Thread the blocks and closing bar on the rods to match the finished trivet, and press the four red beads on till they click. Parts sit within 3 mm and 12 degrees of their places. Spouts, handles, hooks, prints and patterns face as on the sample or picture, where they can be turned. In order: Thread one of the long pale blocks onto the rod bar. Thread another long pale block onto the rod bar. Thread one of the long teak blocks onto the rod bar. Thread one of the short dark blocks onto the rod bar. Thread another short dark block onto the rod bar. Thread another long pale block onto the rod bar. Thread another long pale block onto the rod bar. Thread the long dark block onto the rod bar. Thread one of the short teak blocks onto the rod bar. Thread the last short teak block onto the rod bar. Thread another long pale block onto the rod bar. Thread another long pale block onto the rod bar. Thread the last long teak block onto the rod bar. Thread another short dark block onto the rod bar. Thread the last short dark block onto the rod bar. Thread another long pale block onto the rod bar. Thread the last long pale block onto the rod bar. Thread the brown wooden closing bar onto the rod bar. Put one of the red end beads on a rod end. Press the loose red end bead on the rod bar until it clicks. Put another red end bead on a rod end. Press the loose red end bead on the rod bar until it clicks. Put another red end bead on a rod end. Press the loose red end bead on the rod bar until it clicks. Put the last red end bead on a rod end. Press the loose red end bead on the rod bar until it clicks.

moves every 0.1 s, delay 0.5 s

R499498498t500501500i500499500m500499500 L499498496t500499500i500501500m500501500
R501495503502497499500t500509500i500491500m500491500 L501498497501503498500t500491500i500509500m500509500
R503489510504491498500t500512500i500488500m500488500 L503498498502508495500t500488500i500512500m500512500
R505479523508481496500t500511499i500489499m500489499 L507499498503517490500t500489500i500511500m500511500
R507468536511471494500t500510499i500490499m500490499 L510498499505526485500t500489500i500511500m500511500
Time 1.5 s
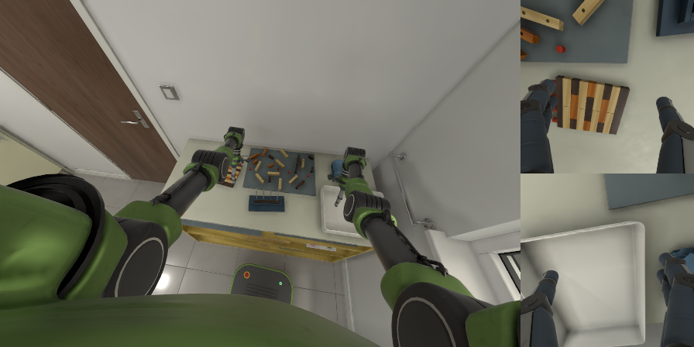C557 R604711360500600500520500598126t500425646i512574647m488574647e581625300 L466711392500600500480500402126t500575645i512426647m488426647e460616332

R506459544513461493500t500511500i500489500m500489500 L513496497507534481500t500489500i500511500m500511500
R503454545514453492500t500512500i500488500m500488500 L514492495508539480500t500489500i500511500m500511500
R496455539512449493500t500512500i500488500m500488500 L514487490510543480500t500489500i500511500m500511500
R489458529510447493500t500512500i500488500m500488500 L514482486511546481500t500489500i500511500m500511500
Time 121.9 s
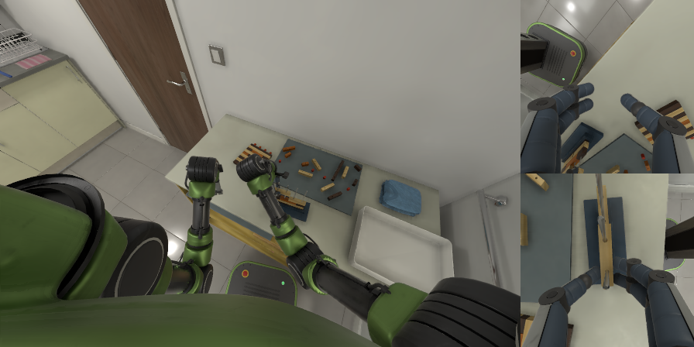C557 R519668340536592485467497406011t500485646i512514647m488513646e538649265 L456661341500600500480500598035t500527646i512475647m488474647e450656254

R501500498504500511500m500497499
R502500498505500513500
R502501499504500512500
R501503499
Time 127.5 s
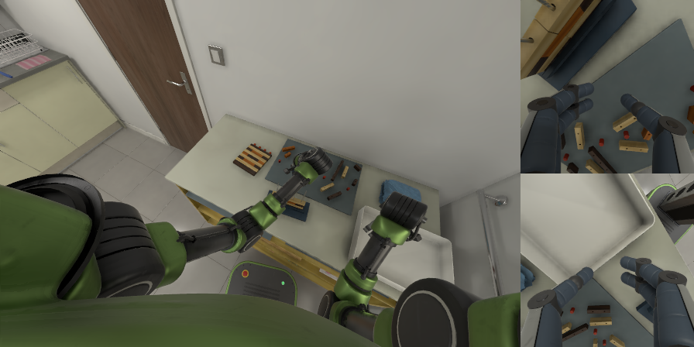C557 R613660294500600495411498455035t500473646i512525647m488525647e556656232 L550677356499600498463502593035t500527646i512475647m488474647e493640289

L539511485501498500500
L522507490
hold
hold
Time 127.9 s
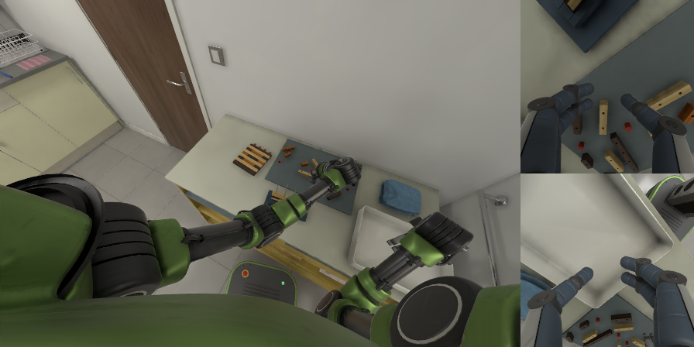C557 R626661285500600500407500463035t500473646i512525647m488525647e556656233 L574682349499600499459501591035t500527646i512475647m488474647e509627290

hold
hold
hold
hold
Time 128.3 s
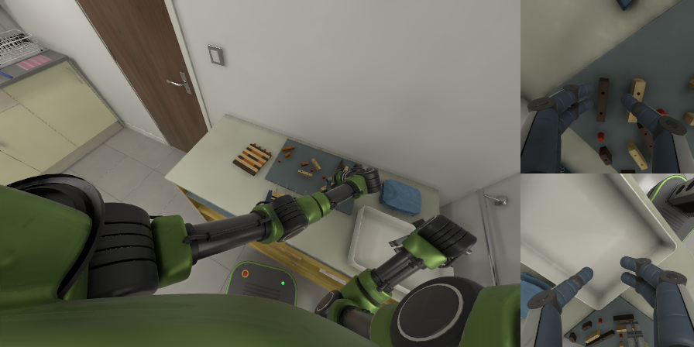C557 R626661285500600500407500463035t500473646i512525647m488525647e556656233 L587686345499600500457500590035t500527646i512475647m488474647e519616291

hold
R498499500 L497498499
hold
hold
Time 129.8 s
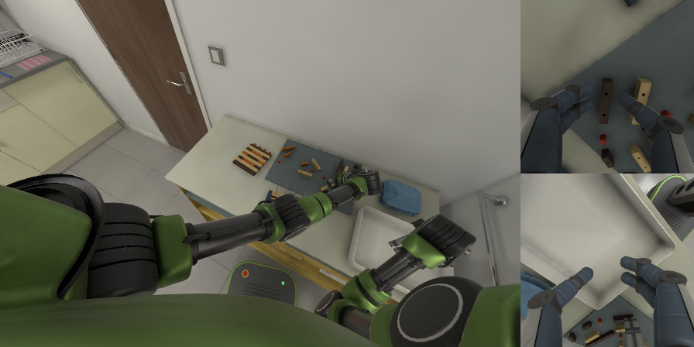C557 R626661285500600500407500463035t500473646i512525647m488525647e556656233 L588689344500600500457500590026t500522646i512479647m488478647e519616291

Lt500498499i500501499m500501499
Lt500495497i500503498m500503498
Lt500494497i500504498m500504498
hold
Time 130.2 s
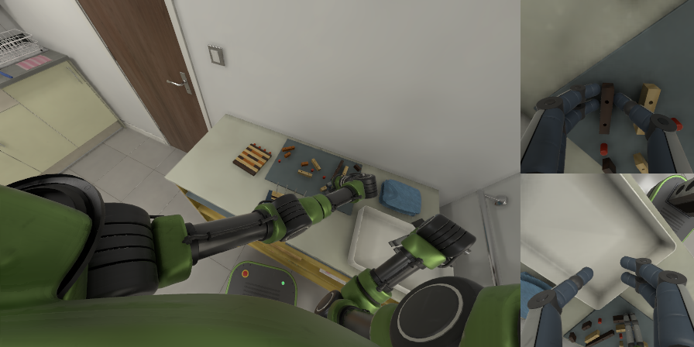C557 R626661285500600500407500463035t500473646i512525647m488525647e556656233 L587693344500600500458500591014t500515646i512484647m488484647e519616291

hold
L498497499
L498488499
L497476499
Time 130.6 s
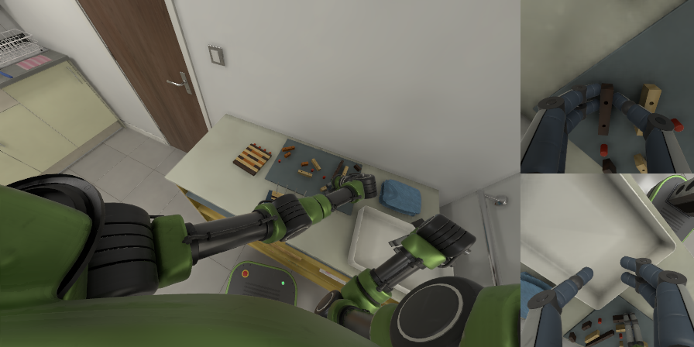C557 R626661285500600500407500463035t500473646i512525647m488525647e556656233 L588693344501600500458500591012t500513645i512484647m488484646e519615291

L491460500500503500500
L480449501499506500500
L466444501499511500500
L455446501499515500500
L448449500499519500500
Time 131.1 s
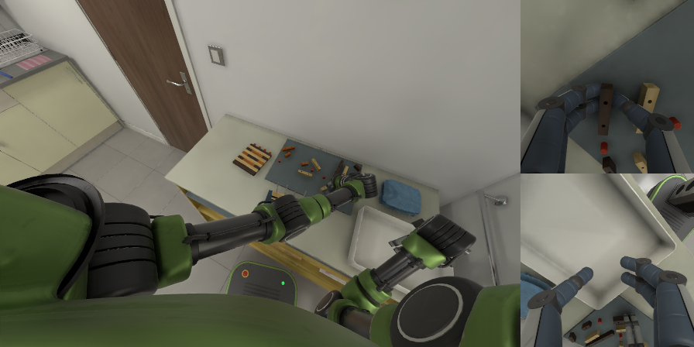C557 R626661285500600500407500463035t500473646i512525647m488525647e556656233 L587690344501600500458500591012t500513645i512484647m488484646e518617290

L446450498499520501500
L445452496500521501500
L444454493500521501500
L441458491500522501500
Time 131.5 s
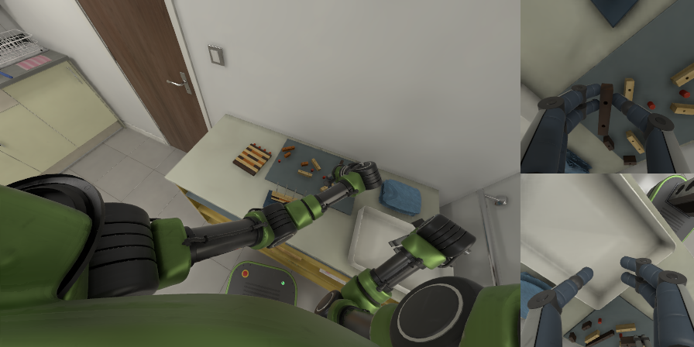C557 R626661285500600500407500463035t500473646i512525647m488525647e556656233 L578671345501600499469501595012t500513645i512484647m488484646e507630288

L438463489500523501500
L435474487501524501500
L436484485501523500500
L446495486501519500500
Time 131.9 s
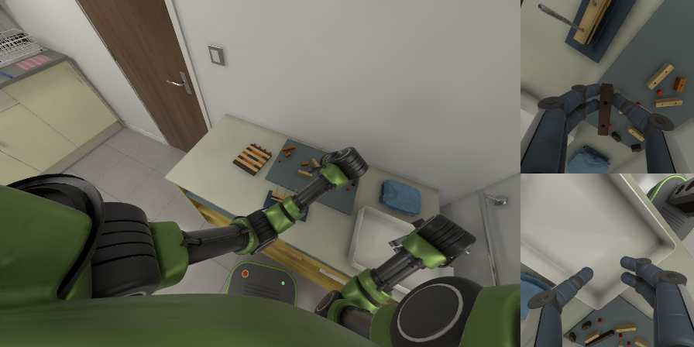C557 R626661285500600500407500463035t500473646i512525647m488525647e556656233 L559654344501600499493501600012t500513645i512484647m488484646e496639286

L460501489501514500500
L478503493500508500500
hold
hold
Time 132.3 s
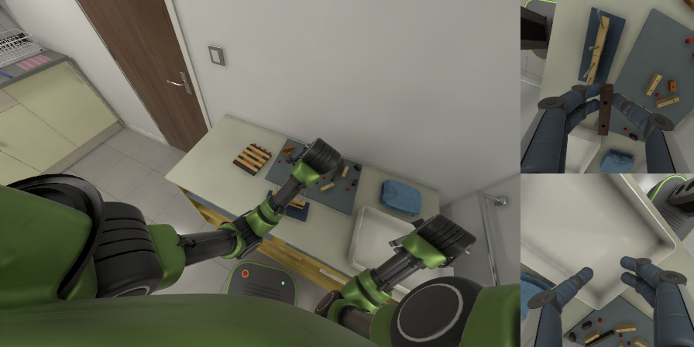C557 R626661285500600500407500463035t500473646i512525647m488525647e556656233 L538644339500600500521500598012t500513645i512484647m488484646e483646283

L499500499500500501500
hold
hold
hold
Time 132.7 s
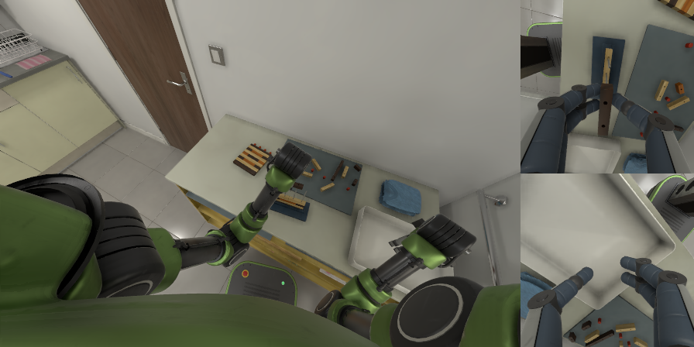C557 R626661285500600500407500463035t500473646i512525647m488525647e557656233 L528644336501600500534499594012t500513645i512484647m488484646e476650279

L499501500499501500500
L500503501498501500500
L500504502498501500500
L500505501
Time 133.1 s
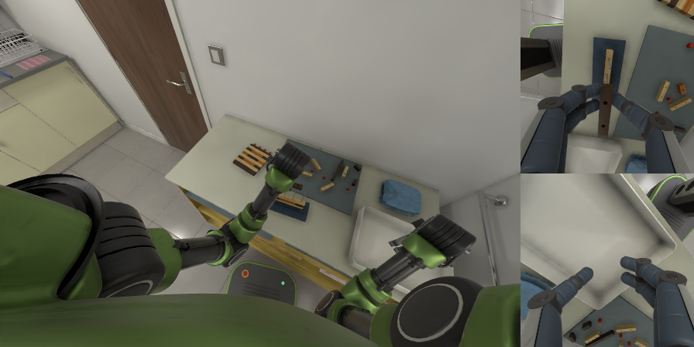C557 R626661285500600500407500463035t500473646i512525647m488525647e556656233 L527645336500600500534500594012t500513645i512484647m488484646e476650279

L499505500
L499505499
L498504499
L499504499
L499503499
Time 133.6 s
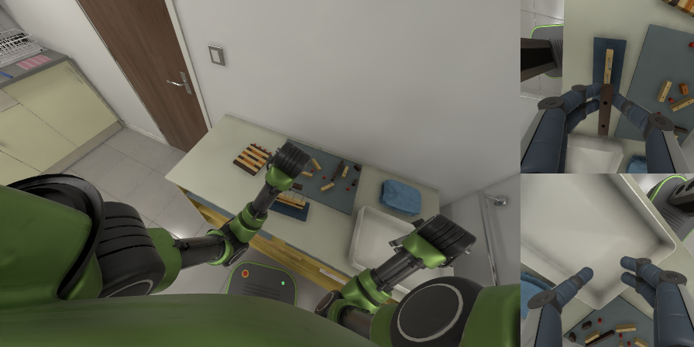C557 R626661285500600500407500463035t500473646i512525647m488525647e556656233 L528646337500600498535502594012t500513645i512484647m488484646e476650280

hold
hold
hold
L498509499500500499500
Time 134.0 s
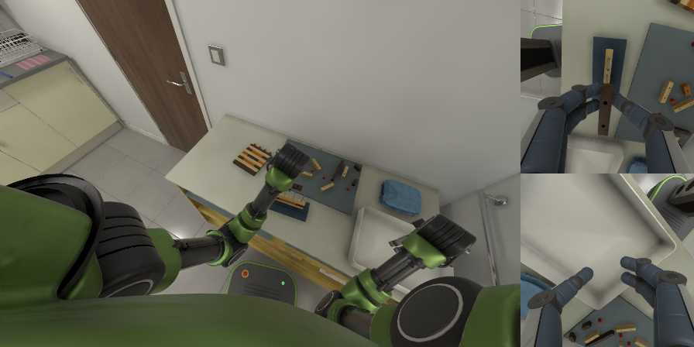C557 R626661285500600500407500463035t500473646i512525647m488525647e556656233 L528648337500600498535502594012t500513645i512484647m488484646e475650279

L498519499
L498530499
L499535499
L499538499
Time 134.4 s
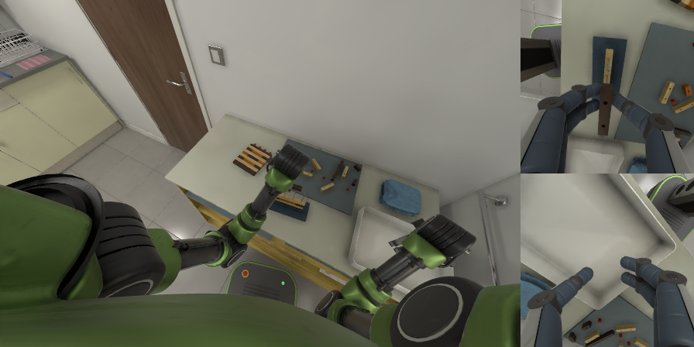C557 R626661285500600500407500463035t500473646i512525647m488525647e556656233 L528648337500600498535502594012t500513645i512484647m488484646e474650279

L499538499
L499533499
L499527499
L499516499
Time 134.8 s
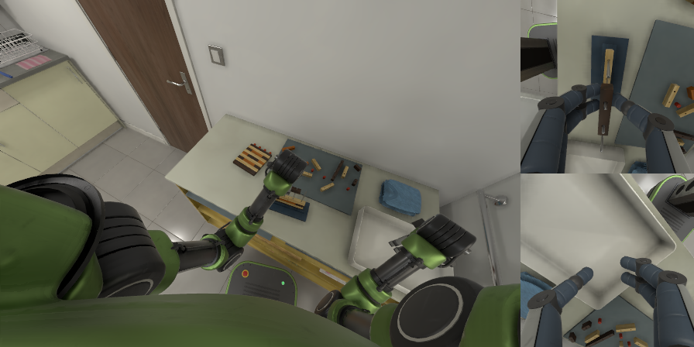C557 R626661285500600500407500463035t500473646i512525647m488525647e556656233 L528657337500600498535502594012t500513645i512484647m488484646e470653275

hold
hold
hold
Lt500497499i500504499m500504499
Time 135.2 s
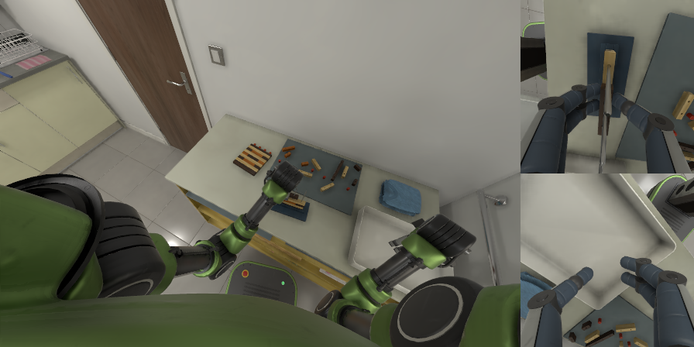C557 R626661285500600500407500463035t500473646i512525647m488525647e557656233 L528670337500600498535502594012t500513645i512484647m488484646e465654270

Lt500499500i500501500m500501500
Lt500501500i500499500m500499500
Lt500502500i500498500m500498500
Lt500503500i500496500m500496500
Lt500504500i500495500m500495500
Lt500511500i500491500m500491500
Li500494500m500494500
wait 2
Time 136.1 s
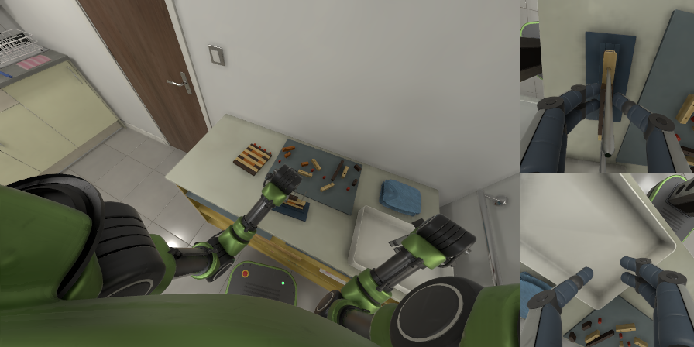C557 R626661285500600500407500463035t500473646i512525647m488525647e557656233 L528672337501600498535502594015t500515646i512483647m488483647e464654269

L499498499
L499490499
L497481500
L488480502
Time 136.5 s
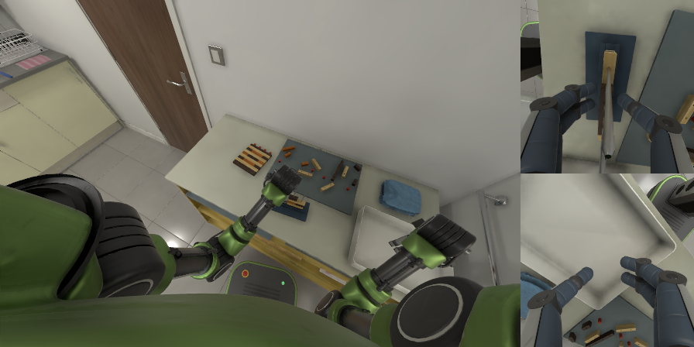C557 R626661285500600500407500463035t500473646i512525647m488525647e557656233 L528672337501600498535502594033t500525646i512475647m488475647e464654269

L476484506499500499500
L461493515498500498500
L453499525498499496500
L464506537498495496500
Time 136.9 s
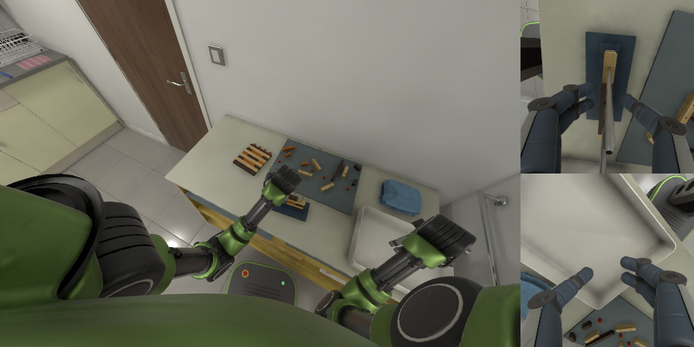C557 R626661285500600500407500463035t500473646i512525647m488525647e557656233 L528670337501600498535502594035t500526646i512475647m488475647e465654270

L484510545498491496500
L510512551499488496500
L529514552500486496500
L542514550500485497500
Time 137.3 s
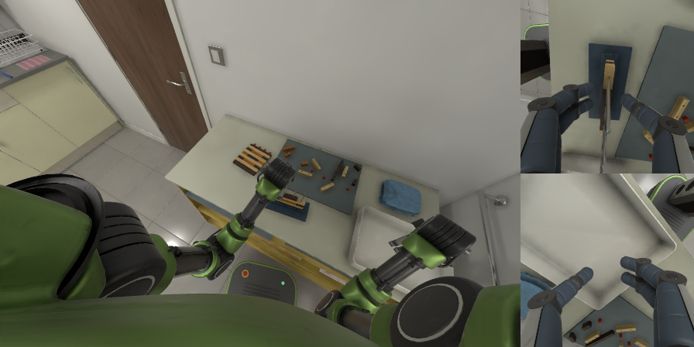C557 R626661285500600500407500463035t500473646i512525647m488525647e556656233 L519665340502600497535502594035t500526646i512475647m488475647e461655271

L548515547501485497500
L551515543501485497500
L553517540502485497500
L555517538502485497500
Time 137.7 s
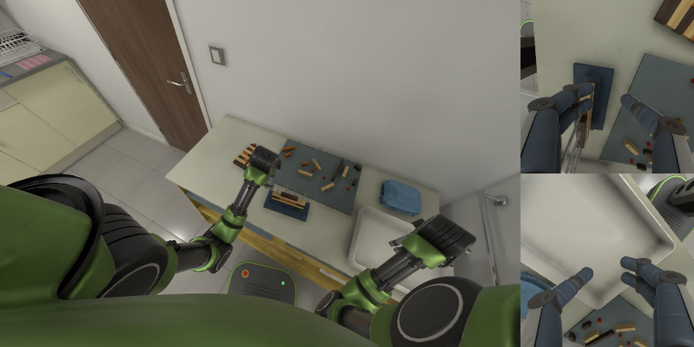C557 R626661285500600500407500463035t500473646i512525647m488525647e557656233 L515669356508600495525503597035t500526646i512475647m488475647e466652280

L556519537502485497500
L555519536502485497500
L553518533502486498500
L543514526503488498500
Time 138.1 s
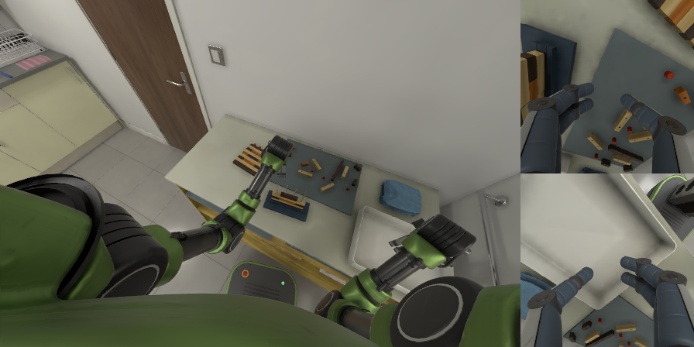C557 R626661285500600500407500463035t500473646i512525647m488525647e556656233 L531675373512599496506503600035t500526646i512475647m488475647e477645293

L532510518503491498500
L518505509
R498498499 L508501503
hold
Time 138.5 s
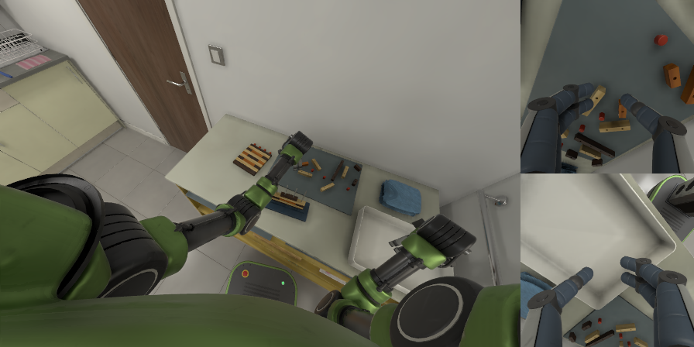C557 R626661285500600500407500463035t500473646i512525647m488525647e556656233 L548681386515599499490502600035t500526646i512475647m488475647e487636302

L499499499500500500500
hold
hold
L499507499t500495500i500505500m500505500
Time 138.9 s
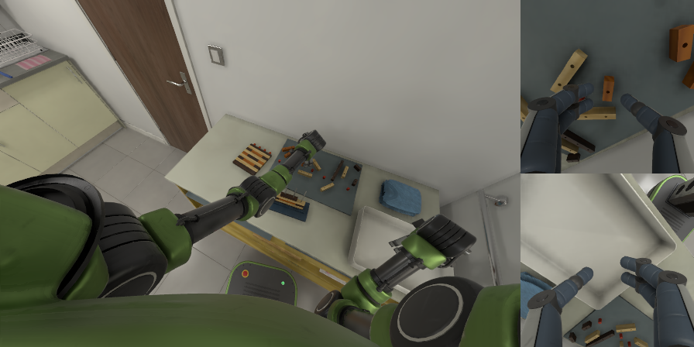C557 R626661284500600500407500463035t500473646i512525647m488525647e556656233 L561686394517599503478500598035t500526646i512475647m488475647e498622310

L500514498t500494500
L499517498t500494500i500505500m500505500
L499514498t500494500i500505500m500505500
L499509499t500494500i500505500m500505500
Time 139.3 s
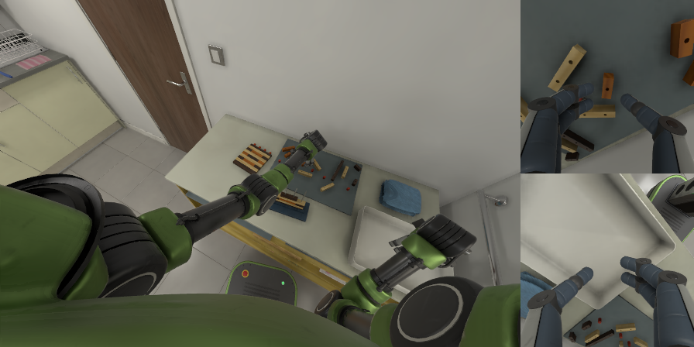C557 R626661285500600500407500463035t500473646i512525647m488525647e556656233 L561686394517599504478500598035t500526646i512475647m488475647e498622311

L499505500t500494500i500505500m500505500
L499502500t500494500i500505500m500506500
Lt500494500i500505500m500506500
Lt500498499i500502499m500502499
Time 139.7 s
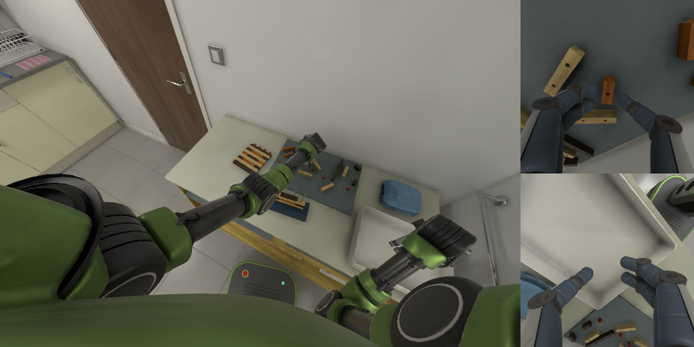C557 R626661285500600500407500463035t500473646i512525647m488525647e556656233 L562690394517599503478500598024t500520646i512480647m488480647e499621311

Lt500495497i500504498m500503498
hold
hold
Lm500504499
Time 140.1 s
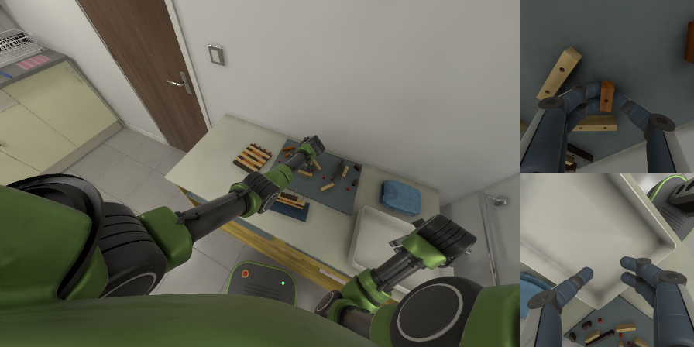C557 R626661285500600500407500463035t500473646i512525647m488525647e556656233 L562692394517599504478500598013t500514646i512484647m488485647e499620312

L499497499
L499487499
L498474497500501500500
L491458490500503500500
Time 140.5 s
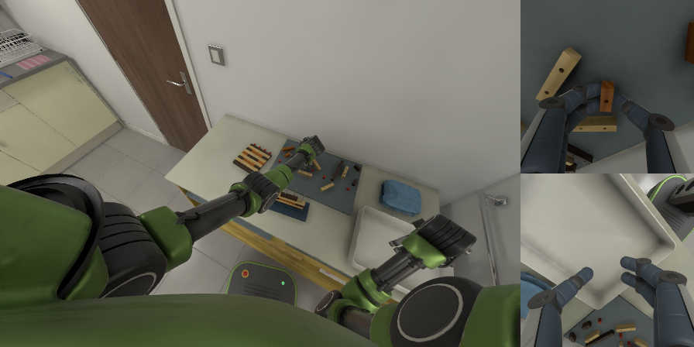C557 R626661285500600500407500463035t500473646i512525647m488525647e556656233 L562693394517599504478500598012t500513645i512485647m488485647e499620312

L483447481500506500500
L472445469500510500500
L465448460500513500500
L459453455500515500500
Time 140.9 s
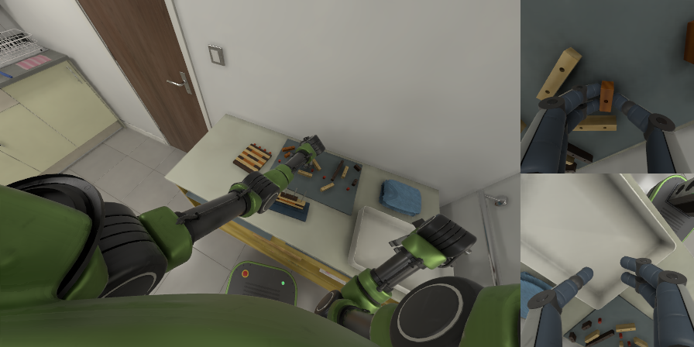C557 R626661285500600500407500463035t500473646i512525647m488525647e556656233 L562690394517599503478500598012t500513645i512485647m488485647e499621311

L458455453499515500500
L457457452499515501500
L457459451499516501500
L457462449499516501500
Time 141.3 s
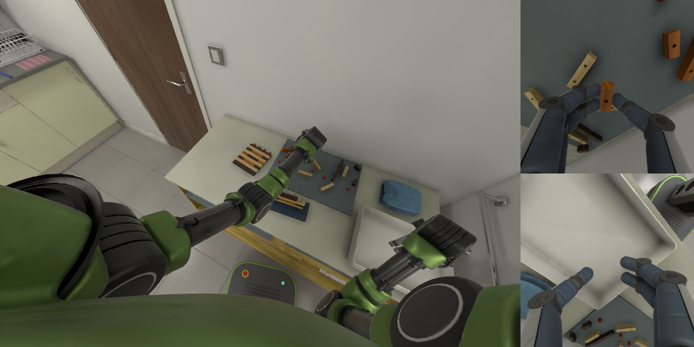C557 R626661285500600500407500463035t500473646i512525647m488525647e556656233 L556673387517598503486500599012t500513645i512485647m488485647e490633303

L456466447499516500500
L457472444499516500500
L458480444499515500500
L465489452499513500500
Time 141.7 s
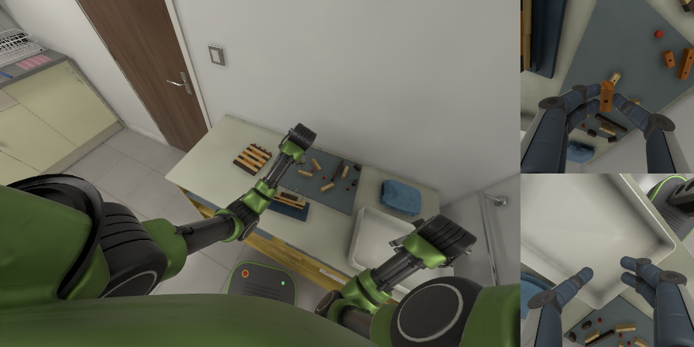C557 R626661285500600500407500463035t500473646i512525647m488525647e557656233 L542657371517598500504499600012t500513645i512485647m488485647e481643293

L474496463499509500500
L486499478
L494500490499503501500
hold
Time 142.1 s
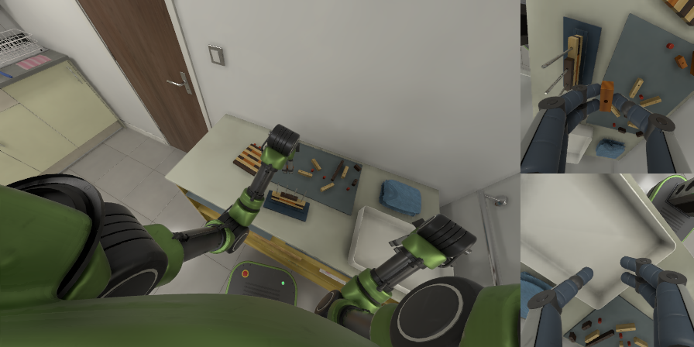C557 R626661285500600500407500463035t500473646i512525647m488525647e557656233 L527646352517598497524499597012t500513645i512485647m488485647e472649285

hold
L499500499
hold
L499501499
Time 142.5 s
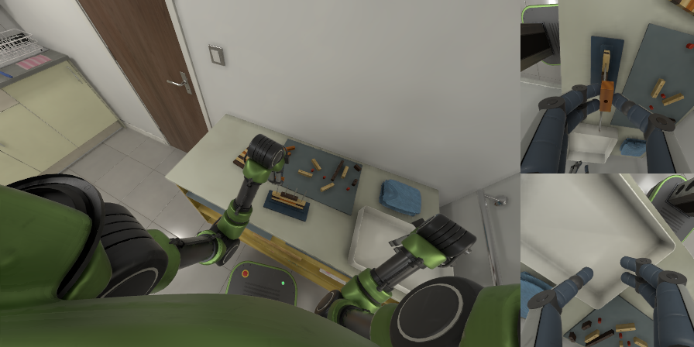C557 R626661285500600500407500463035t500473646i512525647m488525647e557656234 L519644340517598495533499594012t500513645i512485647m488485647e468652280

L500502500499500500500
L500503501498500501500t500497499
L500503501498500501500
L500504501
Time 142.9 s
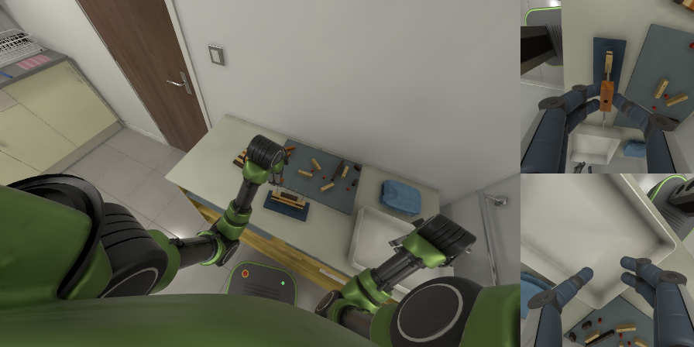C557 R626661285500600500407500463035t500473646i512525647m488525647e557656233 L519644339516599494534500594012t500513645i512485647m488485647e468652279

L499504500
L499504499
L499504499
L499505499
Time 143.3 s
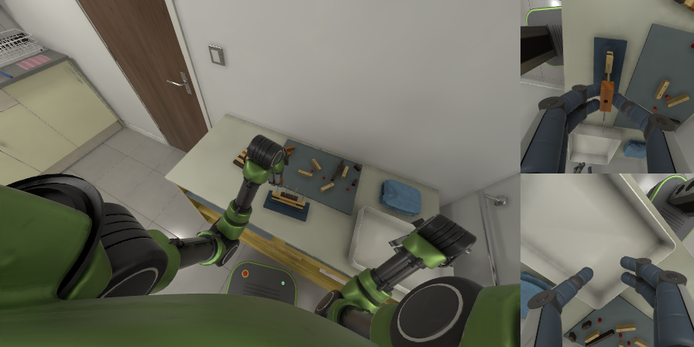C557 R626661285500600500407500463035t500473646i512525647m488525647e557656233 L519645340515599492534502594012t500514645i512485647m488485647e468652280

L499505499
hold
L499501499
hold
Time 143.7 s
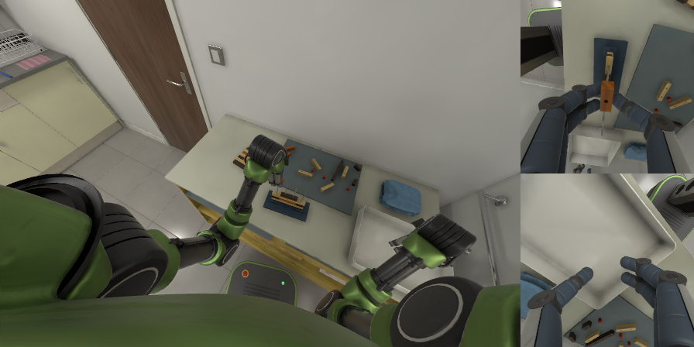C557 R626661285500600500407500463035t500473646i512525647m488525647e557656233 L519646340515599492534503594012t500514645i512485647m488485647e467652279

hold
L499509499501501502500
L498519499501501504500
L498530498501501504500
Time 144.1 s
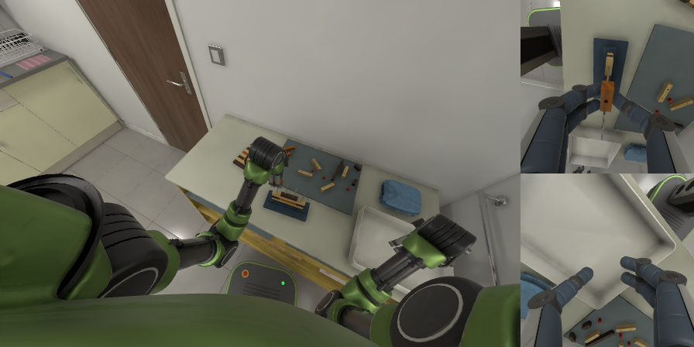C557 R626661285500600500407500463035t500473646i512525647m488525647e557656233 L519648340515599492534503594012t500514645i512485647m488485647e467652279

L499535498501500503500
L499538499
L498538499501500500500
L498533499
L498527499
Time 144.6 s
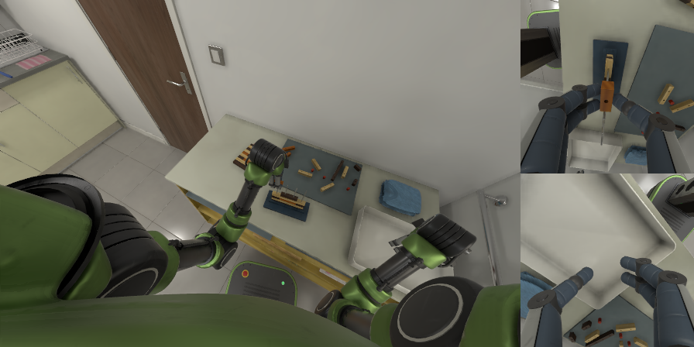C557 R626661285500600500407500463035t500473646i512525647m488525647e557656233 L519652340512599492535503594012t500514645i512485647m488485647e465653276

L499516500
hold
hold
hold
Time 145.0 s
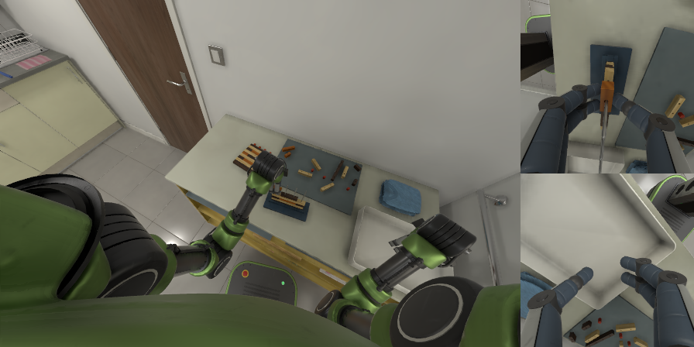C557 R626661285500600500407500463035t500473646i512525647m488525647e557656233 L519666340510599493535503594012t500514645i512485647m488485647e460655269

Lt500497499i500503499
Lt500499500i500501500m500501500
Lt500501500i500499500m500499500
Lt500502500i500498500m500498500
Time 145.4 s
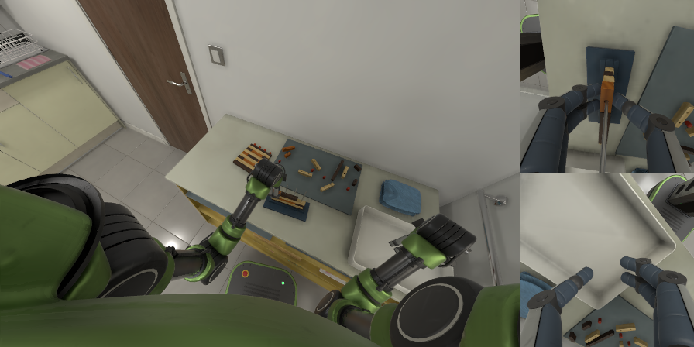C557 R626661285500600500407500463035t500473646i512525647m488525647e557656234 L519671340511599493535503594014t500515646i512484647m488484647e459655268

Lt500503500i500496500m500496500
Lt500504500
Lt500504500i500498500
hold
L499497499
L499489499
L497481499
L488482501500497500500
L477489506500494500500
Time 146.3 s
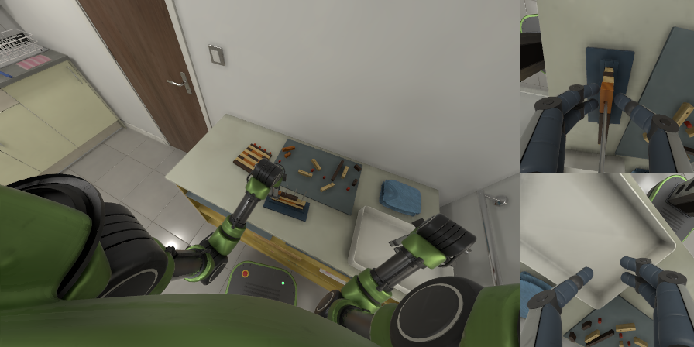C557 R626661285500600500407500463035t500473646i512525647m488525647e557656233 L519671340511599493535503594021t500519646i512481647m488481647e459655268

L473500519500488499500
L477508534500482498500
L493514549500478498500
L510516559501476499500
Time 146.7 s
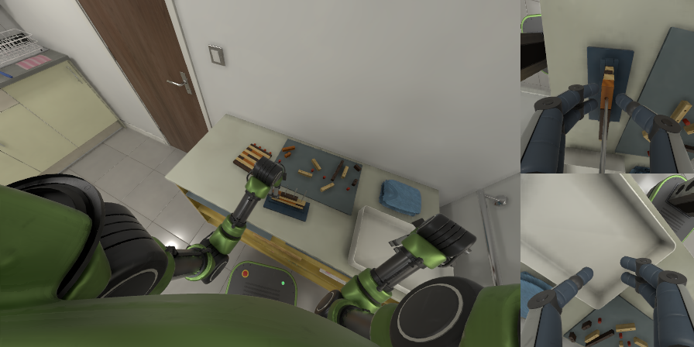C557 R626661285500600500407500463035t500473646i512525647m488525647e557656233 L518667340511599493535503594022t500520646i512481647m488481647e460655269

L523515563501476499500
L530514563502476499500
L533514562502476499500
L534515561502476500500
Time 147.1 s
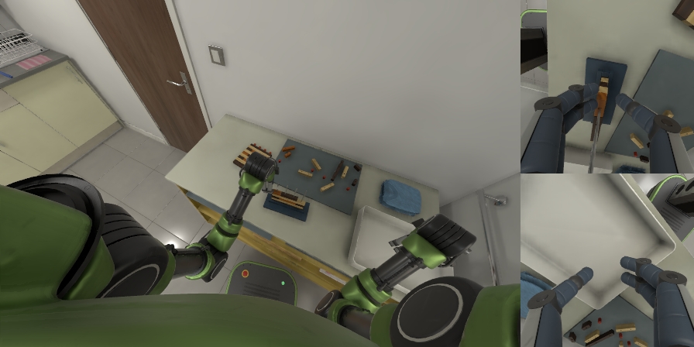C557 R626661285500600500407500463035t500473646i512525647m488525647e557656234 L511668348513599495519503598022t500520645i512481647m488481647e460655272

L534516561502476499500
L534517560502476499500
L532517557502477499500
L530517553503479500500
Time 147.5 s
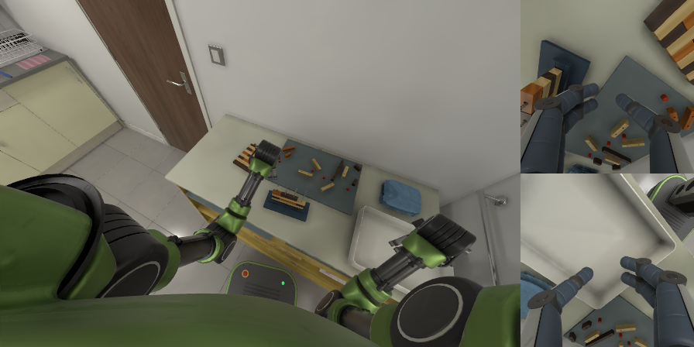C557 R626661285500600500407500463035t500473646i512525647m488525647e557656233 L518673370515599499490503599022t500520646i512481647m488481647e470649287

L525514545503482500500
L520511535502486500500
L513506521501491499500
L506502509
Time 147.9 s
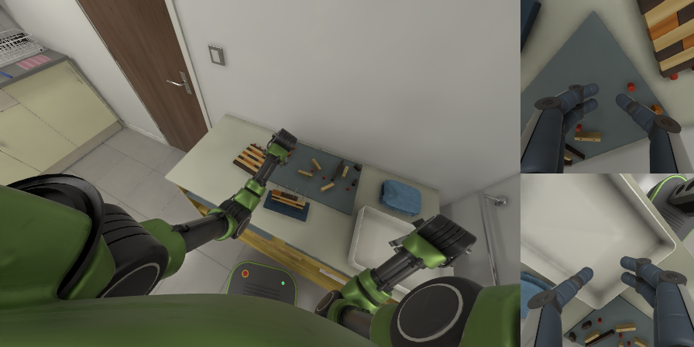C557 R626661285500600500407500463035t500473646i512525647m488525647e557656233 L530680393515599504461502592022t500520646i512481647m488481647e482636305

hold
hold
L499499499501500500500
hold
